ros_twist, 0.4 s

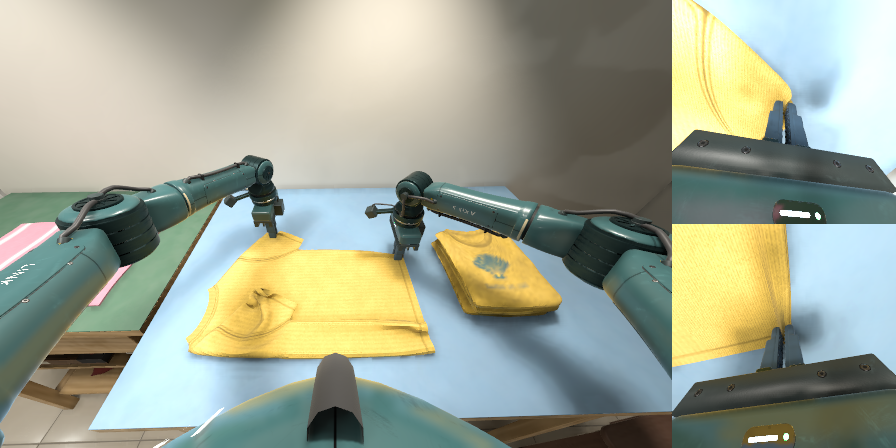R 536 -168 144, 0 0 -100, 100 1 0, 5. L 622 187 144, 1 0 -100, 100 1 1, 6. Base. Head 0 41. Camera 112 0 624, 75 0 -66, 0 -100 0

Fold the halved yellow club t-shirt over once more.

right_twist: {linear: {x: -0.002, y: 0.002, z: -0.002}, angular: {x: 0.00, y: 0.00, z: 0.00}}
right_gripper: {position: 0.007}
left_twist: {linear: {x: 0.001, y: -0.002, z: 0.000}, angular: {x: 0.00, y: 0.01, z: 0.00}}
left_gripper: {position: 0.000}
cmd_vel: {linear: {x: 0.000, y: 0.000}, angular: {z: 0.000}}
head: {pan: 0.00, tilt: 0.00}
